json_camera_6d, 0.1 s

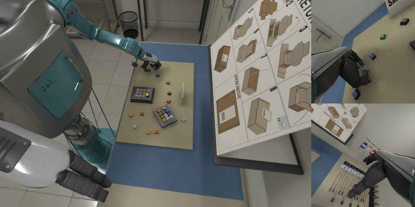R -132 107 281, 3 56 83, 95 25 -20, 96, tips 15 -12 123, 21 106 124, 4 106 125. L -20 -197 1105, 3 56 83, -96 26 -14, 10, tips 18 -30 106, 17 -65 108, 7 -43 74. Base. Camera 818, -3 -56 -83
{"right": {"position": [-0.132, 0.107, 0.281], "rotation": [0.318, -0.791, 0.523, 0.948, 0.247, -0.203], "gripper": 0.096, "thumb": [0.015, -0.012, 0.123], "index": [0.021, 0.106, 0.124], "middle": [0.004, 0.106, 0.125]}, "left": {"position": [-0.020, -0.197, 1.105], "rotation": [0.290, 0.786, -0.547, -0.957, 0.257, -0.137], "gripper": 0.010, "thumb": [0.018, -0.030, 0.106], "index": [0.017, -0.065, 0.108], "middle": [0.007, -0.043, 0.074]}, "base": [0.000, 0.000, 0.000]}

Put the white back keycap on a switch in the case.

{"right": {"position": [-0.132, 0.107, 0.281], "rotation": [0.318, -0.791, 0.523, 0.948, 0.247, -0.203], "gripper": 0.096, "thumb": [0.015, -0.012, 0.123], "index": [0.021, 0.106, 0.124], "middle": [0.004, 0.106, 0.125]}, "left": {"position": [-0.020, -0.193, 1.111], "rotation": [0.289, 0.785, -0.547, -0.957, 0.258, -0.136], "gripper": 0.010, "thumb": [0.018, -0.029, 0.106], "index": [0.017, -0.064, 0.108], "middle": [0.006, -0.043, 0.073]}, "base": [0.000, 0.000, 0.000]}
